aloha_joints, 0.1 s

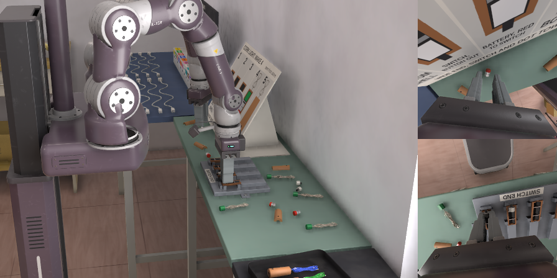R joints -21 6 64 87 0 23 21, 356 -74 44, 1 0 -100, 0 100 0, 11. L joints 37 42 14 105 5 17 104, 374 414 33, 4 0 -100, -57 -82 -2, 26. Torso joints 701. Base. Camera 34 -1517 722, 17 92 -36, 98 -18 0
[0.637, 0.731, 0.249, 1.829, 0.087, 0.303, 1.810, 0.27, -0.367, 0.101, 1.124, 1.514, 0.001, 0.395, 0.367, 0.12, 0.701, 0.000, 0.000, 0.000]

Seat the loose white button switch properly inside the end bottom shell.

[0.637, 0.731, 0.249, 1.829, 0.087, 0.304, 1.811, 0.27, -0.367, 0.097, 1.123, 1.517, -0.002, 0.394, 0.371, 0.09, 0.701, 0.000, 0.000, 0.000]
